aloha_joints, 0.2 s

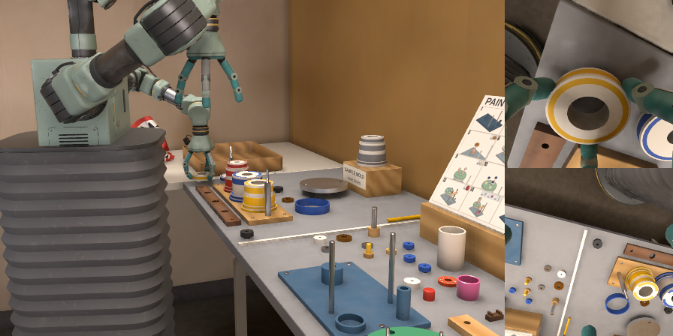R joints 117 41 -78 122 -103 130 130, 342 -170 370, 0 0 -100, 0 100 0, 142, tips 0 -82 147, 71 41 147, -71 41 147. L joints 58 96 -84 118 -122 78 73, 280 508 38, 0 0 -100, 34 94 0, 67, tips 0 41 146, 36 -21 146, -36 -20 146. Torso joints 382. Base. Camera 400 -1418 473, 3 98 -21, 100 -4 -2
[1.016, 1.676, -1.467, 2.062, -2.130, 1.353, 1.268, 0.47, 0.000, 0.041, 0.146, 0.036, -0.021, 0.146, -0.036, -0.020, 0.146, 2.049, 0.723, -1.363, 2.124, -1.790, 2.261, 2.266, 1.00, 0.000, -0.082, 0.147, 0.071, 0.041, 0.147, -0.071, 0.041, 0.147, 0.382, 0.000, 0.000, 0.000]

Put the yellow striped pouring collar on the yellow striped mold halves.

[1.069, 1.718, -1.336, 2.117, -2.109, 1.557, 1.169, 0.36, 0.000, 0.028, 0.143, 0.019, -0.011, 0.142, -0.019, -0.011, 0.142, 2.049, 0.724, -1.363, 2.124, -1.790, 2.261, 2.266, 1.00, 0.000, -0.082, 0.147, 0.071, 0.041, 0.147, -0.071, 0.041, 0.147, 0.382, 0.000, 0.000, 0.000]
